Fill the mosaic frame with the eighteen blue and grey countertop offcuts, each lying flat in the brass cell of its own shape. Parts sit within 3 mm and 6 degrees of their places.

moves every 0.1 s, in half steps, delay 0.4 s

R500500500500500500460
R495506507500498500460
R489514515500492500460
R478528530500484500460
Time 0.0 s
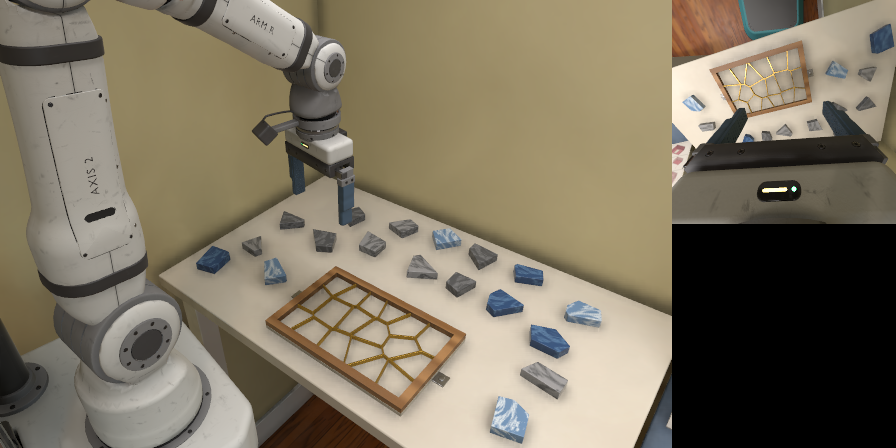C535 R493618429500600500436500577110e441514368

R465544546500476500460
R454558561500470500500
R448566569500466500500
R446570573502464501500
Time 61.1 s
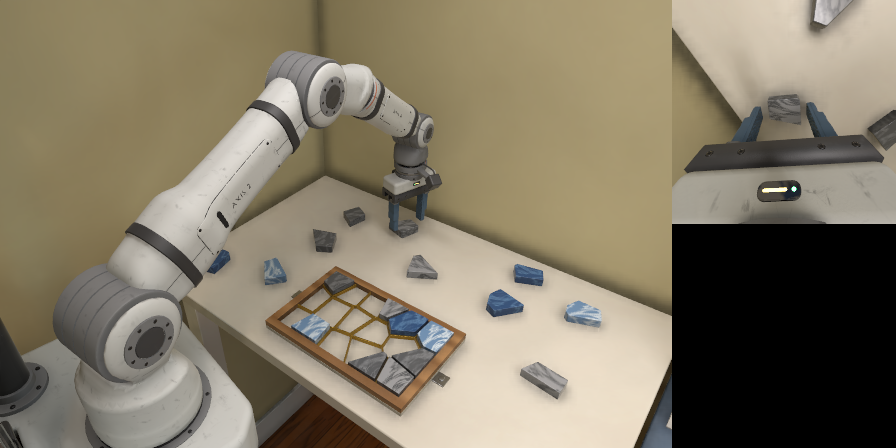C535 R538677500500600500415500448064e491572435

R500500500500502500460
R500500500500500500460
hold
R500500500500500500460
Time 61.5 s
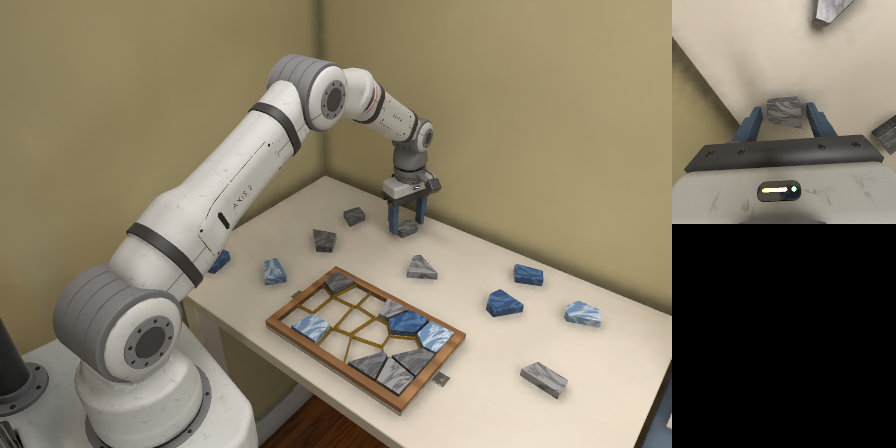C535 R537679500500600500415500448064e491573435

R500498500500500500490
R500498500500500500490
R500488500500500500490
R499476497
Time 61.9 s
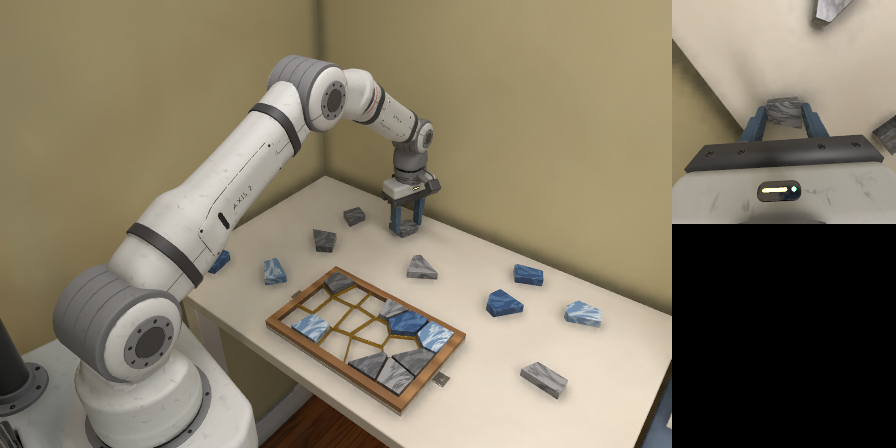C535 R538679500500600500415500448049e491573435

R493466486500498500500
R484464471500494500500
R472466449500490500500
R462474428500486500500
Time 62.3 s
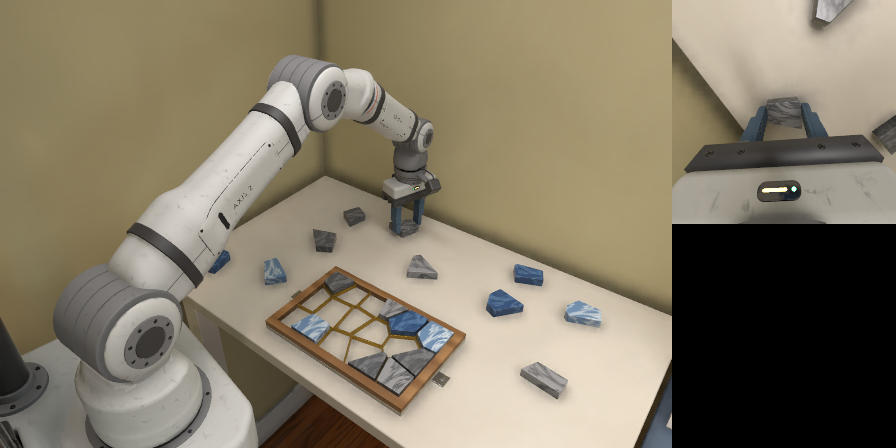C535 R538677500500600500415500448049e491572435

R454484412500484500500
R449492403499482502500
R446496400497482501500
R445498397498482499500
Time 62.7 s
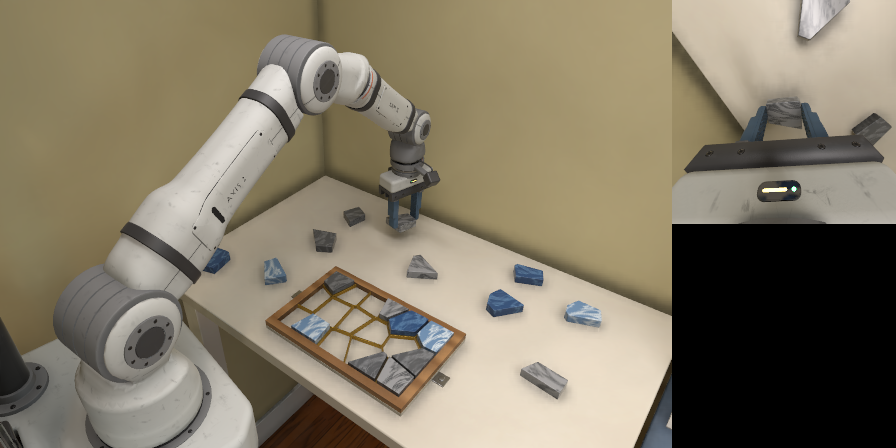C535 R534671494500600500417500444049e488563431

R445500397500480500500
R446500400499480502500
R451504408497484501500
R457508420497486501500
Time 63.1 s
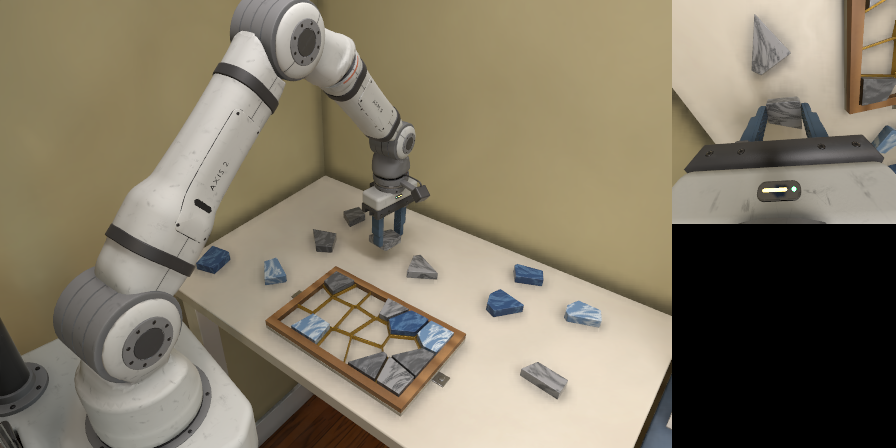C535 R522669471500600500426501433049e481544417

R469508441500488500500
R481506463500492500500
R490504483
hold
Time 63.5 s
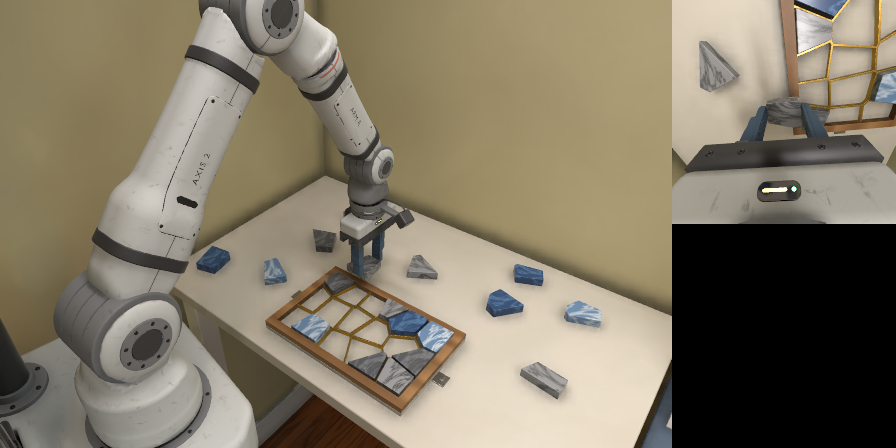C535 R512670452500600500435500424049e478536410

hold
hold
R500504500
R500510500
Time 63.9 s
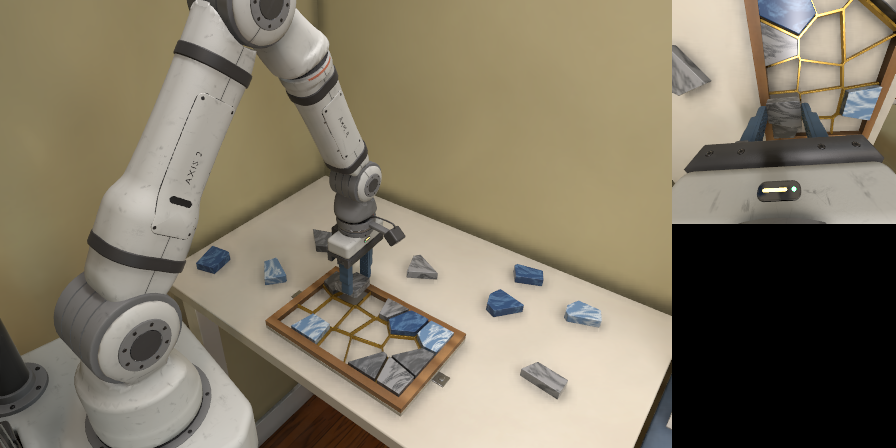C535 R507672443500600500440500420049e476534407

R500514500
R500516500
R500516500
R500514500
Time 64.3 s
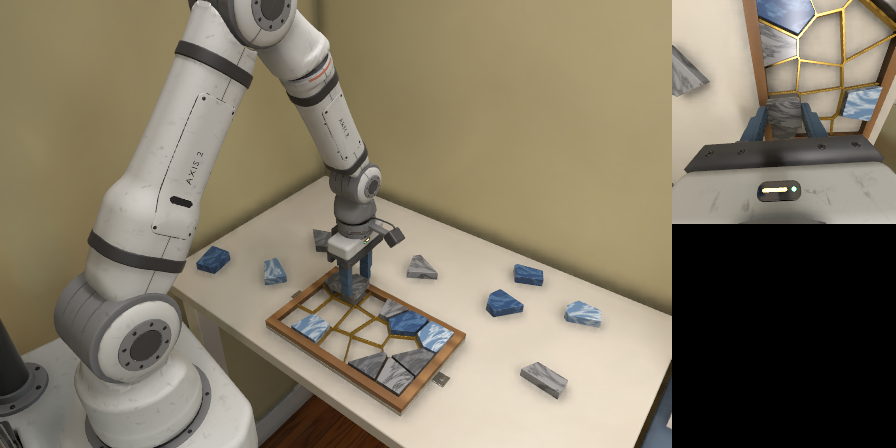C535 R507672442500600500439500420049e476534407

R500510500
R500506500500500500510
R500502500500500500506
hold
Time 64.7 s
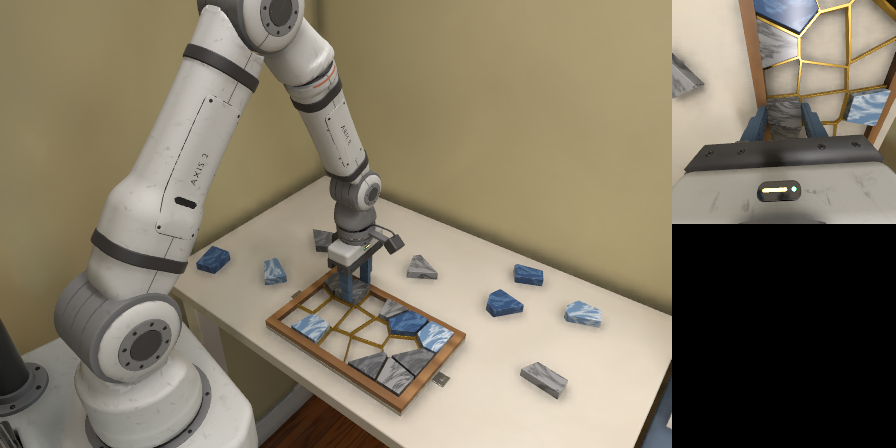C535 R507676443500600500439500420049e478536409

hold
R498498499
R498488499
R502480501500498500500
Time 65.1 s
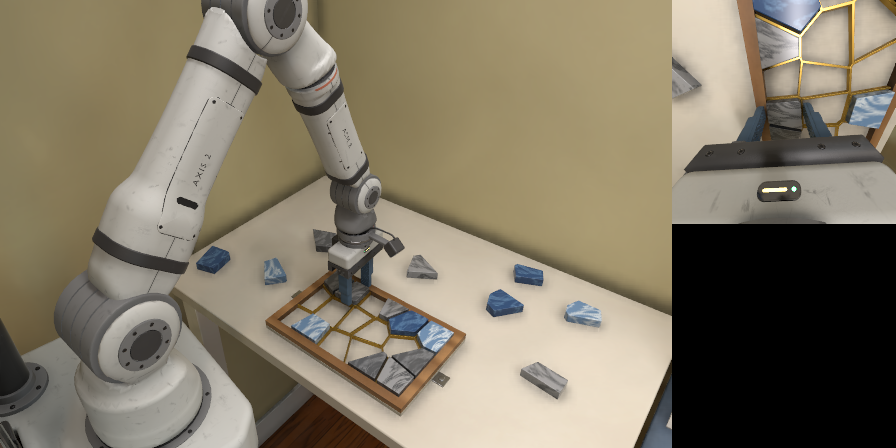C535 R507677443500600500439500420055e479537410

R512478507500492500500
R525480518500484500517
R546484534500472500500
R566488549500462500500
R582496558500452500500
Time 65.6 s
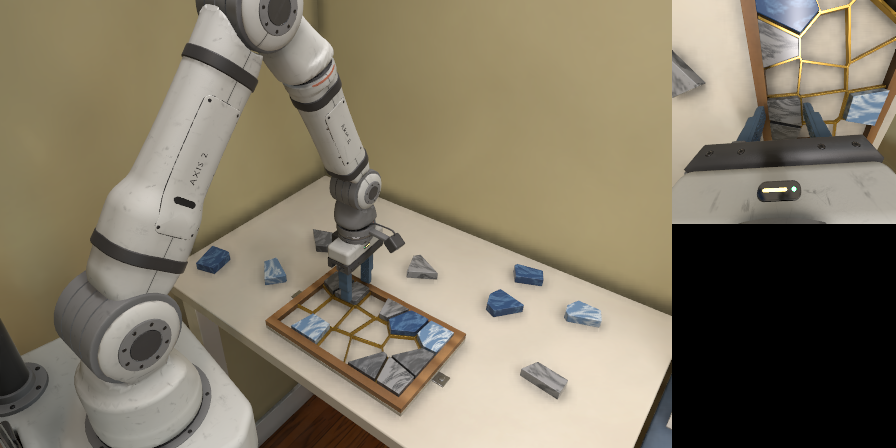C535 R508674443500600500441500420055e478536409

R588502563500448500500
R583506560500450500500
R573510552500456500500
R553510539500468500500
